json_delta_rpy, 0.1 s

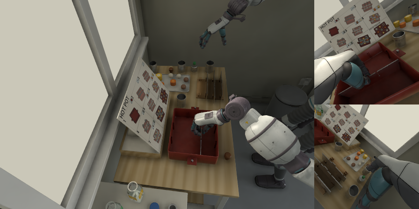R 558 -346 214, 0 0 -100, 96 27 0, 119, tips 21 -14 152, 30 130 154, 6 130 155. L 604 232 74, 6 0 -100, -100 -2 -6, 0, tips 21 -49 153, 29 -67 155, 6 -68 154. Base. Camera 654 819 928, 18 -64 -74, -98 -18 -9

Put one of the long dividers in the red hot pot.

{"left": {"position": {"x": 0.0, "y": 0.1, "z": -1.7}}}
